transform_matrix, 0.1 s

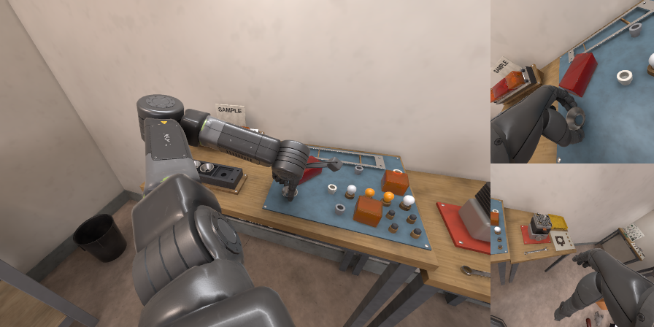R 432 -57 337, 0 0 -100, 100 0 0, 96, tips 15 -12 123, 21 106 124, 4 106 125, -13 107 122, -28 104 102. L 327 467 24, 0 0 -100, -46 -89 0, 46, tips 15 -14 125, 24 -75 126, 6 -75 126, -10 -40 66, -21 -39 59. Base. Head 69 36. Camera 64 84 484, 25 76 -61, 93 -36 -8
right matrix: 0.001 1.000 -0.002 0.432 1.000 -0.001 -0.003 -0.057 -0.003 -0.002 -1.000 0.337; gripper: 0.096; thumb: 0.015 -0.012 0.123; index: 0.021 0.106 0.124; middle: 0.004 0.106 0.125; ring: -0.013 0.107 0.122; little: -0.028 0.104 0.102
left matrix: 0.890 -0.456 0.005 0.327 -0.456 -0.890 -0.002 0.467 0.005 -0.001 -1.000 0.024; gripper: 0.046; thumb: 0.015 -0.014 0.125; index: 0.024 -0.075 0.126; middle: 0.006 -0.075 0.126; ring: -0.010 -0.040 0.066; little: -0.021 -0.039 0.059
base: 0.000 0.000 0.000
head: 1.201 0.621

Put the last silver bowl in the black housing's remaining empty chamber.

right matrix: 0.001 1.000 -0.001 0.432 1.000 -0.001 -0.003 -0.058 -0.003 -0.001 -1.000 0.337
left matrix: 0.890 -0.456 0.004 0.325 -0.456 -0.890 -0.002 0.470 0.005 0.000 -1.000 0.027; gripper: 0.031; thumb: 0.015 -0.019 0.124; index: 0.023 -0.074 0.125; middle: 0.006 -0.073 0.125; ring: -0.010 -0.040 0.063; little: -0.021 -0.039 0.057
